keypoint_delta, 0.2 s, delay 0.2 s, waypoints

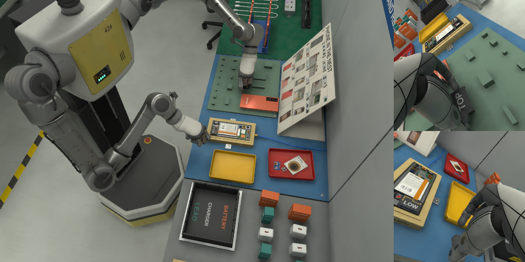R -52 985 629, 10 99 -4, 91 -11 -40, 9, tips 17 33 122, 18 69 123, 7 47 80, -11 43 71. L 155 1030 969, 1 100 2, 21 -2 98, 26, tips 15 -21 122, 17 -79 124, 7 -48 70, -11 -46 62. Base. Camera 1860, -5 82 57, 100 6 0

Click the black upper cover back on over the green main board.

R499500501498501500506500497t500500500i500500500m500500500r500500500 L496477469497500486503499513t500488497i502513496m500500499r500500500 B500500500
